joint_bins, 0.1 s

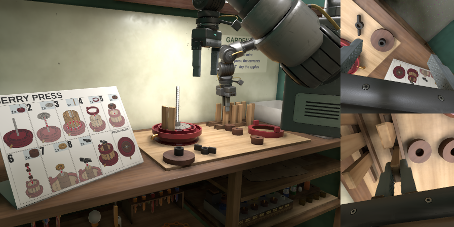R joints 117 47 -133 97 -71 14 76, 510 -446 915, -5 -8 -100, -86 52 0, 11. L joints 133 24 -91 128 -76 40 -160, 363 134 1132, 0 0 -100, 0 100 0, 110. Torso joints 693. Base. Camera 14 876 1169, 53 -83 -20, -84 -54 2

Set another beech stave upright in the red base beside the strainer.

129 128 128 128 127 129 128 0 128 128 128 128 128 128 128 255 128 128 128 128
